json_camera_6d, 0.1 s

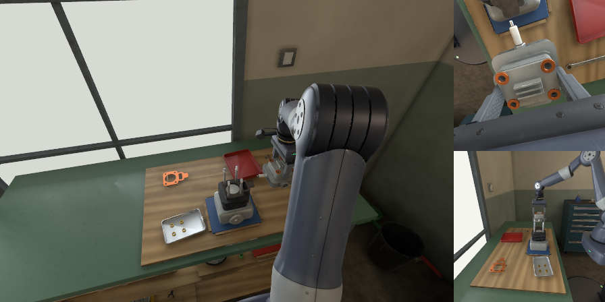R 189 55 757, 0 76 65, -25 -63 74, 78. Base. Camera 758, 0 -76 -65
{"arm": {"position": [0.189, 0.055, 0.757], "rotation": [-0.969, 0.160, -0.186, -0.246, -0.629, 0.737], "gripper": 0.078}, "base": [0.000, 0.000, 0.000]}

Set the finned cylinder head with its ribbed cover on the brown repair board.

{"arm": {"position": [0.223, 0.085, 0.794], "rotation": [-0.970, 0.161, -0.184, -0.245, -0.628, 0.738], "gripper": 0.068}, "base": [0.000, 0.000, 0.000]}
